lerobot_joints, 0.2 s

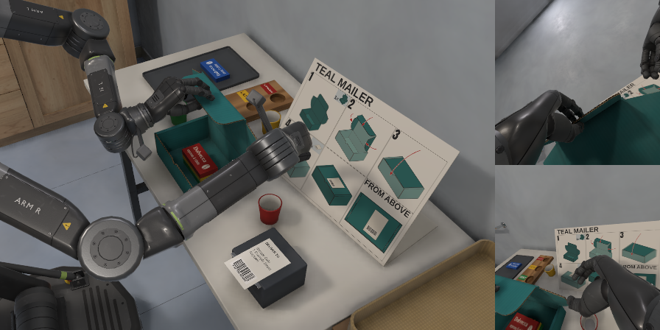R joints 58 38 -44 68 -87 57 -165, 615 -180 234, -13 70 -71, 98 18 0, 30, tips 15 24 124, 24 69 125, 6 69 125, -10 40 66, -21 39 60. L joints 63 13 -103 98 -41 -105 101, 522 9 227, 90 16 -40, -39 -7 -92, 1, tips 15 -42 124, 24 -58 126, 2 -58 128, -10 -43 56, -22 -42 51. Torso joints 345. Base. Camera 266 -939 974, 25 67 -70, 94 -34 1
{"right_j1.pos": 58.2, "right_j2.pos": 37.7, "right_j3.pos": -43.9, "right_j4.pos": 67.9, "right_j5.pos": -87.2, "right_j6.pos": 57.4, "right_j7.pos": -165.4, "right_grip.pos": 31, "right_thumb_x.pos": 15.1, "right_thumb_y.pos": 23.9, "right_thumb_z.pos": 124.4, "right_index_x.pos": 23.7, "right_index_y.pos": 69.3, "right_index_z.pos": 125.3, "right_middle_x.pos": 6.0, "right_middle_y.pos": 69.1, "right_middle_z.pos": 125.4, "right_ring_x.pos": -10.0, "right_ring_y.pos": 39.9, "right_ring_z.pos": 65.7, "right_little_x.pos": -21.5, "right_little_y.pos": 38.7, "right_little_z.pos": 59.6, "left_j1.pos": 62.7, "left_j2.pos": 13.1, "left_j3.pos": -103.3, "left_j4.pos": 98.4, "left_j5.pos": -41.5, "left_j6.pos": -105.0, "left_j7.pos": 101.0, "left_grip.pos": 1, "left_thumb_x.pos": 14.6, "left_thumb_y.pos": -42.0, "left_thumb_z.pos": 123.6, "left_index_x.pos": 24.2, "left_index_y.pos": -58.1, "left_index_z.pos": 125.9, "left_middle_x.pos": 2.3, "left_middle_y.pos": -58.4, "left_middle_z.pos": 127.6, "left_ring_x.pos": -10.1, "left_ring_y.pos": -42.6, "left_ring_z.pos": 55.9, "left_little_x.pos": -21.8, "left_little_y.pos": -42.1, "left_little_z.pos": 50.5, "t1.pos": 345.3, "forward.pos": 0.0, "left.pos": 0.0, "turn_left.pos": 0.0}

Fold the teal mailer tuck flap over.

{"right_j1.pos": 58.2, "right_j2.pos": 37.6, "right_j3.pos": -43.9, "right_j4.pos": 67.7, "right_j5.pos": -87.2, "right_j6.pos": 57.4, "right_j7.pos": -165.4, "right_grip.pos": 31, "right_thumb_x.pos": 15.2, "right_thumb_y.pos": 23.8, "right_thumb_z.pos": 124.4, "right_index_x.pos": 23.6, "right_index_y.pos": 68.7, "right_index_z.pos": 125.4, "right_middle_x.pos": 6.0, "right_middle_y.pos": 69.3, "right_middle_z.pos": 125.4, "right_ring_x.pos": -10.1, "right_ring_y.pos": 40.2, "right_ring_z.pos": 66.4, "right_little_x.pos": -21.2, "right_little_y.pos": 38.6, "right_little_z.pos": 59.6, "left_j1.pos": 57.6, "left_j2.pos": 13.1, "left_j3.pos": -100.8, "left_j4.pos": 95.7, "left_j5.pos": -44.5, "left_j6.pos": -102.5, "left_j7.pos": 100.6, "left_grip.pos": 3, "left_thumb_x.pos": 14.6, "left_thumb_y.pos": -39.9, "left_thumb_z.pos": 122.6, "left_index_x.pos": 23.2, "left_index_y.pos": -59.1, "left_index_z.pos": 124.9, "left_middle_x.pos": 1.3, "left_middle_y.pos": -58.4, "left_middle_z.pos": 126.6, "left_ring_x.pos": -10.3, "left_ring_y.pos": -42.8, "left_ring_z.pos": 55.6, "left_little_x.pos": -21.5, "left_little_y.pos": -42.1, "left_little_z.pos": 50.5, "t1.pos": 345.0, "forward.pos": -0.1, "left.pos": -0.1, "turn_left.pos": 0.0}
